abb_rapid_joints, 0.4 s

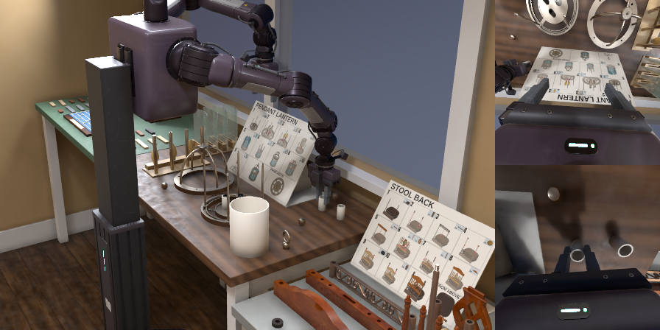R joints 73 17 -120 49 -53 9 122, 566 -192 43, 0 0 -100, 14 -99 0, 25. L joints 115 22 -113 93 -76 22 159, 505 90 361, 0 0 -100, 0 100 0, 110. Torso joints 926. Base. Camera -725 -1724 990, 50 78 -38, 84 -54 0
T_ROB_R: MoveAbsJ [73.5,16.6,-119.7,49.1,-53.0,8.5,121.6], vmax, fine, tool0;
T_ROB_R: g_MoveTo 25.3;
T_ROB_L: MoveAbsJ [114.8,22.5,-112.9,93.5,-75.7,21.8,159.1], vmax, fine, tool0;
T_ROB_L: g_MoveTo 110.0;
Set_torso [926.2];
Set_base [0.0,0.0,0.0];

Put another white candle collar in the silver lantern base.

T_ROB_R: MoveAbsJ [84.3,23.8,-117.5,65.9,-60.1,6.5,127.2], vmax, fine, tool0;
T_ROB_R: g_MoveTo 0.4;
T_ROB_L: MoveAbsJ [120.2,34.7,-120.2,99.5,-74.1,22.0,151.4], vmax, fine, tool0;
Set_torso [927.2];
Set_base [0.1,0.0,0.0];
